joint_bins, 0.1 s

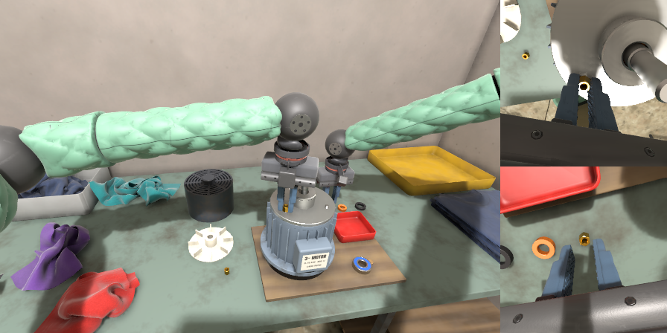R joints -38 121 14 111 105 -56 44, 667 -524 49, 0 0 -100, 22 97 0, 23. L joints 94 2 -84 107 96 -95 -112, 526 -270 209, 0 1 -100, -60 -80 0, 12. Torso joints 621. Camera 147 -39 565, 81 -31 -50, -36 -93 0

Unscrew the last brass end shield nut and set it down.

127 128 128 128 128 129 128 53 130 128 126 129 127 130 171 0 130
